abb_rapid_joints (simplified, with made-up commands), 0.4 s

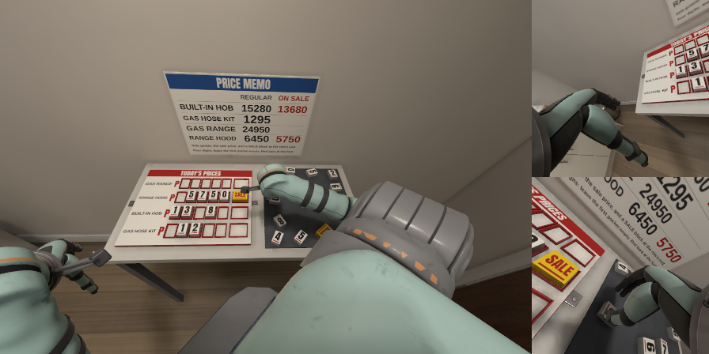R joints -6 42 -9 127 44 -118 115, 341 -391 66, 0 0 -100, 60 -80 0, 35, tips 13 15 105, 18 63 105, 4 63 105. L joints 26 -7 -21 130 57 -164 91, 396 81 218, 0 0 -100, -100 0 0, 81, tips 13 10 103, 18 -89 104, 3 -90 105. Torso joints 306. Base. Head -47 47. Camera 79 -60 632, 42 -50 -76, -73 -69 5
T_ROB_R: MoveAbsJ [-5.5,42.2,-8.5,127.0,44.0,-118.1,115.4], v10, fine, tool0;
T_ROB_R: g_MoveTo 35.4;
T_ROB_R: Set_thumb [12.6,15.3,104.5];
T_ROB_R: Set_index [17.9,63.3,105.3];
T_ROB_R: Set_middle [3.7,63.2,105.4];
T_ROB_L: MoveAbsJ [25.9,-7.2,-20.6,130.4,56.8,-164.0,91.1], v10, fine, tool0;
T_ROB_L: g_MoveTo 80.6;
T_ROB_L: Set_thumb [12.8,10.3,103.3];
T_ROB_L: Set_index [17.8,-89.0,104.3];
T_ROB_L: Set_middle [3.4,-89.5,105.3];
Set_torso [305.6];
Set_base [0.0,0.0,0.0];
Set_head [-46.8,46.6];

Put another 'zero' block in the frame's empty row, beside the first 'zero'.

T_ROB_R: MoveAbsJ [-10.3,44.9,-8.4,126.0,40.3,-110.4,114.2], v80, fine, tool0;
T_ROB_R: g_MoveTo 35.6;
T_ROB_R: Set_thumb [12.7,14.9,104.5];
T_ROB_R: Set_index [18.0,63.5,105.4];
T_ROB_L: MoveAbsJ [26.0,-7.0,-20.6,130.3,56.8,-163.8,91.1], v10, fine, tool0;
